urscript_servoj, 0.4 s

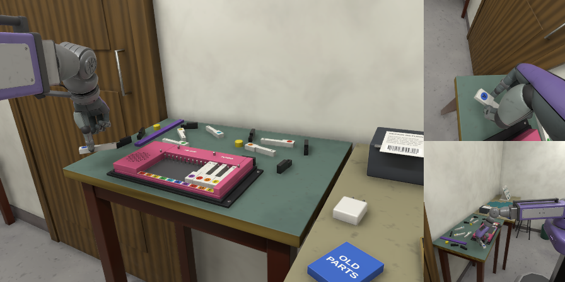R joints -12 83 22 16 -58 -34, 590 170 918, -11 -9 -99, 75 65 -14, 2, tips 16 32 122, 16 63 122, 7 34 78, -8 30 71, -17 31 63. Torso joints 694. Base. Camera 31 -453 1214, 83 42 -37, 43 -90 -7
servoj([-0.2097, 1.4488, 0.022, 0.2805, -1.0150, -0.6017])
rq_move(250)
set_thumb([0.016, 0.032, 0.122])
set_index([0.016, 0.063, 0.122])
set_middle([0.007, 0.034, 0.078])
set_ring([-0.008, 0.030, 0.071])
set_little([-0.017, 0.031, 0.063])
set_torso([0.694])
set_base([0.000, 0.000, 0.0000])

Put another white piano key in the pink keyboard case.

servoj([0.0504, 1.4960, 0.026, 0.4592, -1.2596, -1.1431])
rq_move(255)
set_thumb([0.016, 0.035, 0.121])
set_index([0.015, 0.061, 0.121])
set_ring([-0.008, 0.030, 0.070])
set_little([-0.017, 0.031, 0.065])
